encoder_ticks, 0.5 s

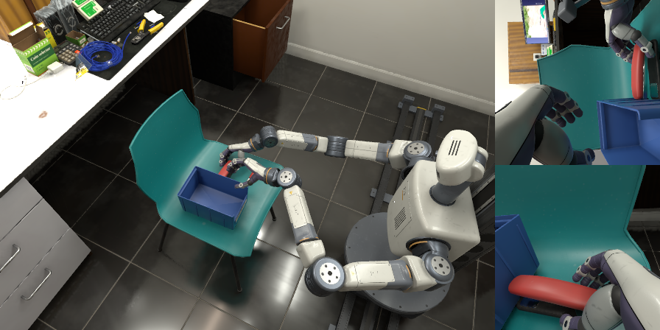R joints 59 21 -34 63 -132 50 -131, 802 -148 495, 26 66 -71, 95 -31 6, 49, tips 15 14 124, 21 79 126, 4 79 125, -13 78 121, -28 82 109. L joints 97 21 -86 87 34 -56 11, 732 9 660, 76 30 -58, -50 84 -22, 47, tips 15 -15 124, 21 -78 125, 4 -77 125, -12 -77 122, -28 -79 109. Torso joints 183. Base. Camera 561 686 1692, 11 -58 -81, -98 -21 2
2716,2293,1657,2763,546,2620,562,49,15,14,124,21,79,126,4,79,125,-13,78,121,-28,82,109,3148,2287,1066,3036,2438,1415,2178,47,15,-15,124,21,-78,125,4,-77,125,-12,-77,122,-28,-79,109,183,0,0,2048

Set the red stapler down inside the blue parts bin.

2781,2242,1663,2639,651,2666,465,48,15,15,124,21,79,126,4,79,125,-13,79,121,-28,81,109,3197,2564,1087,3218,2711,1556,1951,46,15,-16,124,21,-77,125,4,-77,125,-13,-77,121,-27,-79,109,185,0,0,2048
